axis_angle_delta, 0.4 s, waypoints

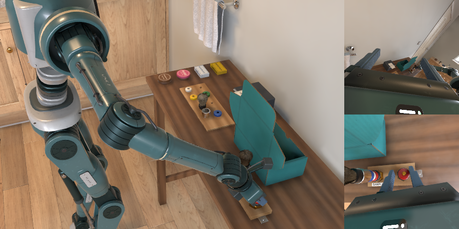R 437 -587 52, 57 7 -82, 10 -100 -1, 39. L 388 209 520, 65 -76 -7, -73 -64 23, 110. Base. Camera -71 -1198 962, 29 72 -63, 93 -38 -1

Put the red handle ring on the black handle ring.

right position: -3.8 2.7 1.4; rotation: 0.03 0.99 -0.16 0.1
left position: 0.0 0.0 0.0
base: 0.0 0.0 0.0
